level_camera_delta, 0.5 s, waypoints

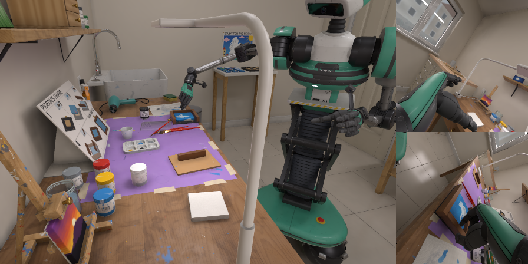R -90 424 1322, -48 87 -13, 25 -1 -97, 9, tips 15 31 124, 16 65 125, 7 43 67, -9 40 59, -21 38 55. L 405 260 677, -98 12 -18, -13 35 93, 96, tips 15 12 123, 21 -106 124, 4 -106 125, -13 -107 122, -28 -104 102. Base. Camera 1223, 0 41 91, 100 -1 0

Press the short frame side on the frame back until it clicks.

R498519511500500500503t500498500i500500501m500501505r500500504l500501504 L500500500 B500501500
